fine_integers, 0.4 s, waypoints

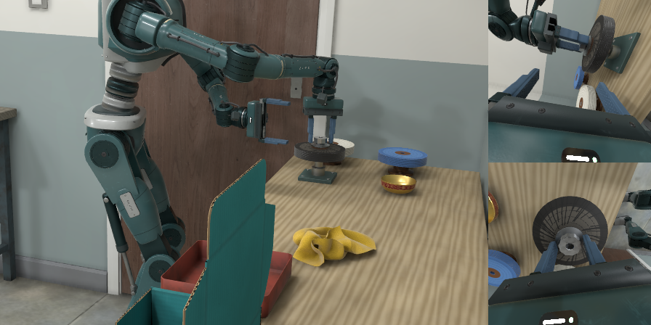R 575 -161 122, 1 0 -100, -100 -4 -1, 49. L 477 -50 142, 89 -45 1, 1 0 -100, 110. Base. Camera 298 -2079 559, 3 96 -26, 100 -2 4
57499,-16083,12182,-22632,21730,-121,4917,47679,-4970,14206,-9449,15375,-15517,11000,0,0,0

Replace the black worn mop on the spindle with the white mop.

57548,-16068,12188,-11229,29282,-67,4917,47742,-4979,14192,-9455,15378,-15514,11000,1,-4,0
